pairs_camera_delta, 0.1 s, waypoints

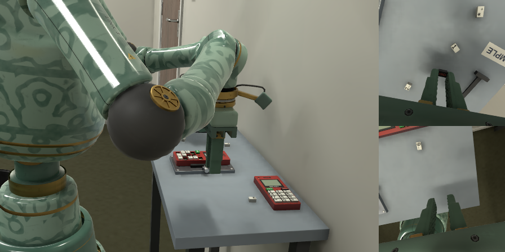R 46 74 803, -5 95 31, 19 31 -93, 20. L 32 1 1196, -6 95 31, -42 -30 85, 14. Base. Camera 1196, 6 -95 -31

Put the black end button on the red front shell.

R: position x=+0 y=+0 z=+0 rotation rx=+0.2 ry=-0.7 rz=+0.4 | L: position x=+1 y=-6 z=-17 rotation rx=+0.0 ry=-0.6 rz=+0.0 grip=-6 | base forward=+0 left=+0 turn_left=+0.0
